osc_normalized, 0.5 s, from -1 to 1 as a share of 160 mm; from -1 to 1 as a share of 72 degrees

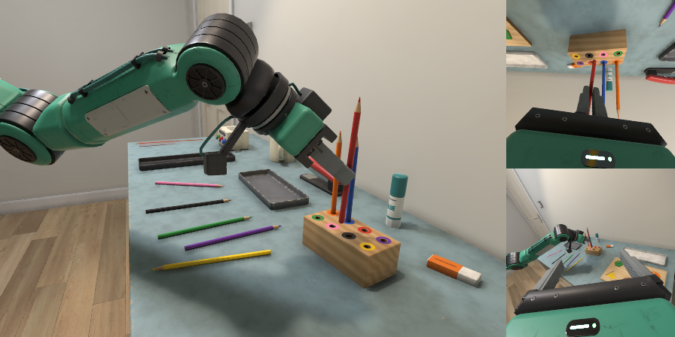R 507 -474 1104, 73 65 -22, 65 -76 -7, 110. L 799 -165 923, 75 -6 -66, 15 99 8, 7. Camera 552 -484 1050, 34 89 -30, 93 -36 0

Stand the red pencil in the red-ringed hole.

[0.000, 0.000, 0.000, 0.000, 0.000, 0.000, -1.00, 0.183, -0.021, -0.042, -0.044, 0.000, 0.034, 0.99]
